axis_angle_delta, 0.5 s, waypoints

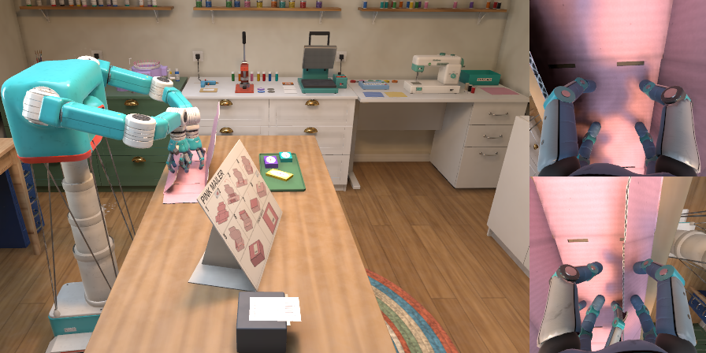R 399 -57 51, -1 2 -100, -68 73 2, 59, tips 0 -36 123, 36 0 123, 0 36 123, -36 0 123. L 443 54 15, 0 0 -100, 74 68 0, 79, tips 0 47 124, 47 0 123, 0 -46 123, -46 0 123. Base. Camera 565 -1668 773, 10 90 -43, 99 -10 1

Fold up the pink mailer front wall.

right position: -1.9 0.0 0.9; rotation: -0.37 -0.81 -0.45 0.8; gripper: 5.4; thumb: 0.0 0.0 0.0; index: 0.0 0.0 0.1; middle: 0.0 -0.5 -0.1; ring: -0.1 0.0 0.0
left position: -0.2 0.2 -1.2; rotation: -0.08 -0.73 -0.67 0.8; gripper: 8.1; thumb: 0.0 -0.1 -0.1; index: -0.8 0.0 0.1; middle: 0.0 -0.2 0.0; ring: 0.2 0.0 0.0
base: 0.0 0.0 0.0
